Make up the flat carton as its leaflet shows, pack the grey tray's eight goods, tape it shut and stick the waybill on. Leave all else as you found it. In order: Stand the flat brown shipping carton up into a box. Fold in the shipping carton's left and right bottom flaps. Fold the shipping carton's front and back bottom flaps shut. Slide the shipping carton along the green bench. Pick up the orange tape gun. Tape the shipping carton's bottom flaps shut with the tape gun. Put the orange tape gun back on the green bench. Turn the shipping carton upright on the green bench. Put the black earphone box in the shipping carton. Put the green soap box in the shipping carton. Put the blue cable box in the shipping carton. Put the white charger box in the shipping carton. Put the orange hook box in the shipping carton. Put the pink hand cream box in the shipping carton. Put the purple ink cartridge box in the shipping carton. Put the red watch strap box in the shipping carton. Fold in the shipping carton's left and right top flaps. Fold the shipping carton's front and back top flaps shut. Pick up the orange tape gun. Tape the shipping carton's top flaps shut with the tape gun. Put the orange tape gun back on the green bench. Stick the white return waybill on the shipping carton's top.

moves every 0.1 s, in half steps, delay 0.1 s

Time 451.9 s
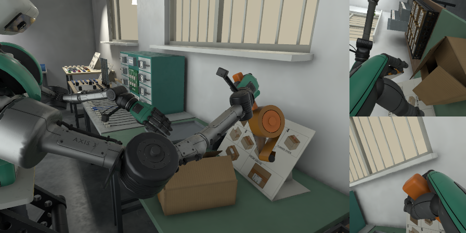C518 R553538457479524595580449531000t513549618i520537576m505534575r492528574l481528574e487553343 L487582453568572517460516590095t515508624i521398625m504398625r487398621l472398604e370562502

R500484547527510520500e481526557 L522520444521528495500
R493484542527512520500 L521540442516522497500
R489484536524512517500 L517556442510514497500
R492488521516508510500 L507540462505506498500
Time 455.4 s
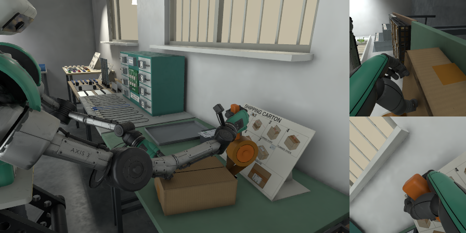C518 R555565468488497599596476511000t513549618i520537576m505534575r492528574l481528573e473568367 L493613437575565513479504598054t511486624i517420625m504414625r487414621l472411609e380574492

R472502496
R471502498 Li504495501
R477498500 Lt504504501
R483494500499500504500
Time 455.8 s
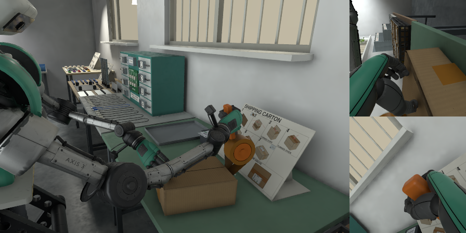C518 R547565467488497599595472511000t512549618i519537576m505535575r491529575l481529574e470574361 L493614437575565513479504598056t511488624i517420624m504414625r487414621l472411609e380574492

R489490500
R491490501498500506500
R489486500499500504500
R487482500499502504500
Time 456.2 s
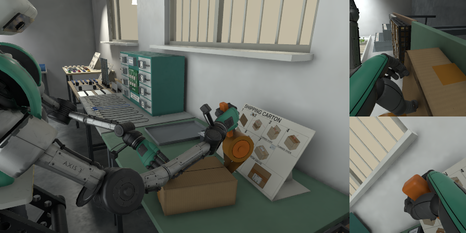C518 R544562466487496599594469511000t512549618i519537576m505535576r491529575l481529574e469577359 L493613437575565513479504598056t510488624i517420625m504414625r487414621l472411609e380574492

R487480502499502504500
R485482501499500502500
R485480501499500502500
R485480501499502502500
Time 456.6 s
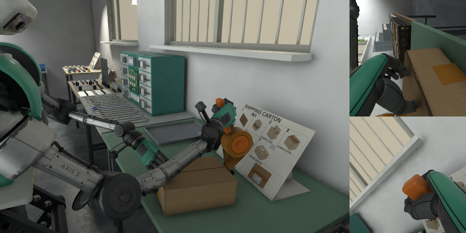C518 R541558465486495599592463511000t512549618i519537576m505535576r491529575l481529574e467579358 L493614437575565513479504598056t510488624i517420625m504414625r487414621l472411609e380574492

R484486498497502501500
R479490499497500501500
R479494499499500502500
R479498499499500502500e497506480
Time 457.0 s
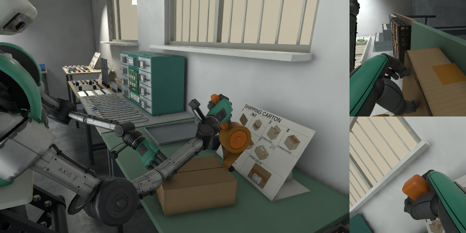C518 R537554464486495599590457510000t512549618i519537576m505535576r491529575l481529574e466581356 L493613437575565513479504598056t510488624i517420625m504414625r487414621l472411609e380574492

R479502499500500500500e494508481
R482506498500502500500e490510486
R482506498501502498500e486514491
R482506498501502498500
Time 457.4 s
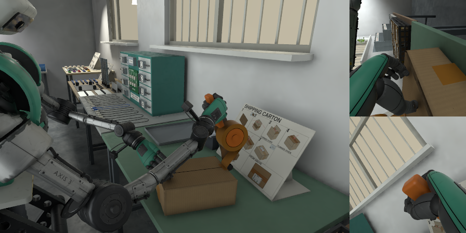C518 R532553463486494599587451509000t512549618i519537576m505535575r491529575l481529574e462583355 L493613437575565513479504598056t510488624i517419625m504414625r487414621l472411609e380574492

R485504499500500500500
R490502498499500502500
R486504497
R476506496
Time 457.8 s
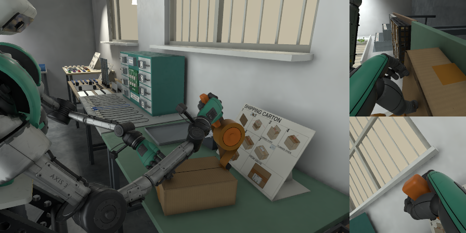C518 R528553462485494599585447509000t513549618i519537576m505535575r491529575l481529574e460585354 L493614437575565513479504598056t510488624i517419625m504414625r487414621l472411609e380574492

R469506493
R471508492
R472508494
R474508495500500506500
